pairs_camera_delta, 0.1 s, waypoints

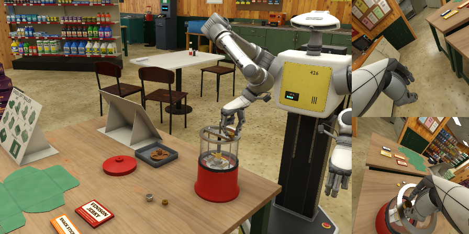R 220 61 1189, 1 93 36, -100 4 -6, 9, tips 16 32 134, 18 68 135, 7 48 70, -11 45 62. L 514 237 992, 0 93 37, 50 -32 81, 30, tips 15 -27 134, 25 -73 135, 7 -74 135, -11 -44 71. Base. Camera 794, 0 -93 -37

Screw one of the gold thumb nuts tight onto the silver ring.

R: position x=+1 y=+2 z=+0 rotation rx=+0.7 ry=+26.3 rz=+11.1 grip=-9 thumb thumb_x=+1 thumb_y=+16 thumb_z=-5 index index_x=+2 index_y=-14 index_z=-5 middle middle_x=+0 middle_y=+1 middle_z=-2 ring ring_x=+0 ring_y=+0 ring_z=+0 | L: position x=+0 y=+0 z=+0 rotation rx=-0.2 ry=-0.1 rz=+0.1 grip=+1 thumb thumb_x=+0 thumb_y=+1 thumb_z=-1 index index_x=+1 index_y=+1 index_z=+0 middle middle_x=+0 middle_y=+0 middle_z=+0 ring ring_x=+0 ring_y=+0 ring_z=+0 | base forward=+0 left=-1 turn_left=+0.0
